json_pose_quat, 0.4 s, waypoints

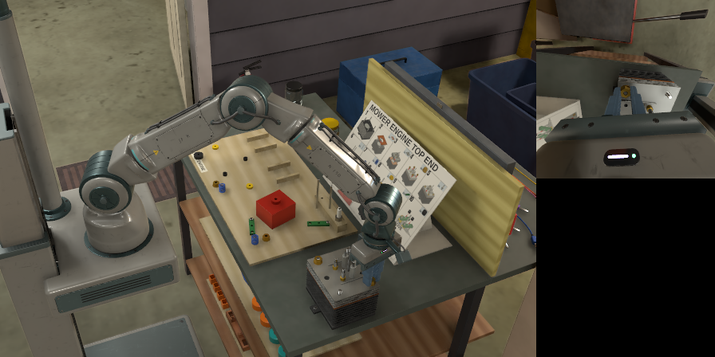R 572 -331 835, 0 0 -100, -98 -21 0, 16. Base. Camera -26 -1170 1926, 29 73 -62, 93 -38 0
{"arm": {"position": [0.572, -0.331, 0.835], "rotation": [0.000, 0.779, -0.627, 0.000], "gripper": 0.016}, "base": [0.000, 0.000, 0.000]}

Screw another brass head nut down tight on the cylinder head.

{"arm": {"position": [0.573, -0.330, 0.837], "rotation": [0.001, 0.377, -0.926, 0.000], "gripper": 0.000}}
